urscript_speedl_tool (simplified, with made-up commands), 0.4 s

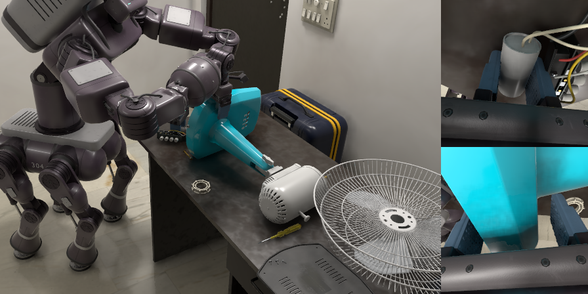R 8 698 1386, -8 99 10, 65 13 -75, 81. L -123 875 1541, -1 100 0, -31 -1 -95, 31. Camera 893, 2 52 85, 100 -4 0

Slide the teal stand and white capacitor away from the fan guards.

right: speedl(in_tool([-0.001, 0.000, -0.001, 0.00, 0.00, 0.00]), a=5)
right: rq_move(64)
left: speedl(in_tool([0.000, 0.000, 0.000, 0.00, 0.00, 0.00]), a=5)
left: rq_move(186)
